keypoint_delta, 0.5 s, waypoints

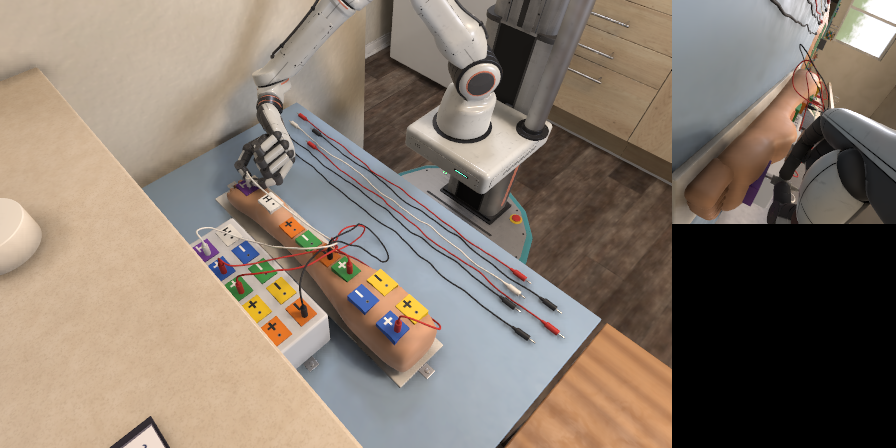R -235 766 733, -60 25 -76, 78 2 -62, 0, tips 25 53 155, 26 78 157, 9 64 89, -14 61 79, -32 60 72. Base. Camera 860, -3 79 62, 100 3 0

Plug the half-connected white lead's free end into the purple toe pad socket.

R501504500497499503504499497t505524487i504479486m500500500r500500499l500500499 B500500500
